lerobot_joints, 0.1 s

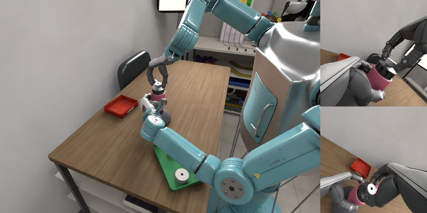R joints 130 15 -118 107 81 -82 122, 516 -91 196, 0 0 -100, 84 -55 0, 42, tips 15 18 125, 24 75 125, 7 75 126. L joints 42 7 -33 78 89 -51 16, 514 -92 117, -42 -88 -22, -90 43 0, 52, tips 15 -14 124, 21 -81 125, 5 -81 125. Torso joints 258. Base. Camera 425 541 541, 10 -80 -59, -99 -13 0
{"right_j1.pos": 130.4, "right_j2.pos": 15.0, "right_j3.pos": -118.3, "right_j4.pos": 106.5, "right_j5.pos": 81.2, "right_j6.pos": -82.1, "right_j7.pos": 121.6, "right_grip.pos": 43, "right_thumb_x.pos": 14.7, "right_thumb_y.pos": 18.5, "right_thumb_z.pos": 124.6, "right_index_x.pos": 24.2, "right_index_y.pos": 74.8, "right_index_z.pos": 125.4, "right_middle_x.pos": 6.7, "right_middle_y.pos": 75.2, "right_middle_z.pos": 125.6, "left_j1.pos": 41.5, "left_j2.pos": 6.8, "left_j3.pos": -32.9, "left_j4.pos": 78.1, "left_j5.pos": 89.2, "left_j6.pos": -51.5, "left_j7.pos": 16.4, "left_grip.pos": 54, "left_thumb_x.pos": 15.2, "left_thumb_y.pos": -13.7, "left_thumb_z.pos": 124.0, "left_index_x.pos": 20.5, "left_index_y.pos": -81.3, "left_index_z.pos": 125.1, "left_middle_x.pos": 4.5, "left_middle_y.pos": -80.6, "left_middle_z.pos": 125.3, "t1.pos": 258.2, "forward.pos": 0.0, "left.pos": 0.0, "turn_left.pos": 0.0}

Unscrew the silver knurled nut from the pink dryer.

{"right_j1.pos": 127.9, "right_j2.pos": 5.9, "right_j3.pos": -118.7, "right_j4.pos": 92.4, "right_j5.pos": 94.8, "right_j6.pos": -94.6, "right_j7.pos": 139.9, "right_grip.pos": 43, "right_thumb_x.pos": 14.7, "right_thumb_y.pos": 18.6, "right_thumb_z.pos": 124.6, "right_index_x.pos": 24.1, "right_index_y.pos": 74.0, "right_index_z.pos": 125.3, "right_middle_x.pos": 6.7, "right_middle_y.pos": 75.3, "right_middle_z.pos": 125.6, "left_j1.pos": 41.6, "left_j2.pos": 6.9, "left_j3.pos": -33.0, "left_j4.pos": 78.1, "left_j5.pos": 89.1, "left_j6.pos": -51.5, "left_j7.pos": 16.6, "left_grip.pos": 39, "left_thumb_x.pos": 18.5, "left_thumb_y.pos": -49.7, "left_thumb_z.pos": 114.1, "left_index_x.pos": 20.2, "left_index_y.pos": -56.5, "left_index_z.pos": 120.1, "left_middle_x.pos": 4.3, "left_middle_y.pos": -65.7, "left_middle_z.pos": 121.2, "t1.pos": 258.5, "forward.pos": 0.0, "left.pos": 0.0, "turn_left.pos": 0.0}
